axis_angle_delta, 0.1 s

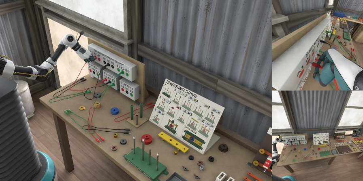R 628 -345 225, 45 -2 -89, -15 -99 -5, 2, tips 18 34 106, 18 57 108, 7 45 62, -10 43 56, -22 41 51. Base. Camera -724 -1572 1271, 68 43 -59, 53 -85 0

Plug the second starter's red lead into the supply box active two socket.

position: 0.4 -0.1 0.0; rotation: 0.36 -0.31 0.88 0.1; gripper: 0.0; thumb: 0.0 0.3 -0.2; index: 0.1 -0.4 -0.2; middle: 0.0 0.0 0.0; ring: 0.0 0.0 0.0; little: 0.0 0.0 0.0
base: 0.0 0.0 0.0
